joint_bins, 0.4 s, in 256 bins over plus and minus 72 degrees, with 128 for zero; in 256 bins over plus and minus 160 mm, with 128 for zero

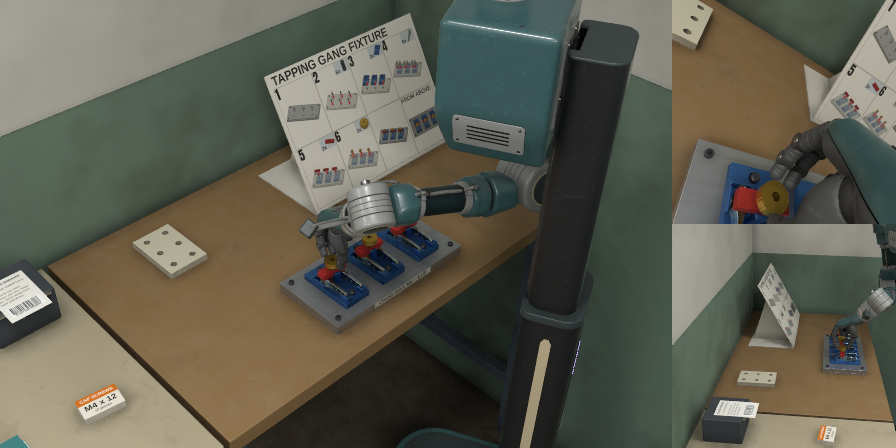R joints -13 -1 -50 110 -52 -99 84, 301 21 86, 5 -4 -100, 71 -70 6, 25, tips 9 26 124, 24 67 125, 7 65 124, -10 43 56, -22 41 51. Torso joints 862. Base. Camera -167 1182 1159, 29 -73 -62, -93 -37 0

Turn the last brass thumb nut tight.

133 145 120 141 143 137 111 101 130 122 128 128 132 128 128 133 129 128 126 133 128 126 132 128 128 128 128
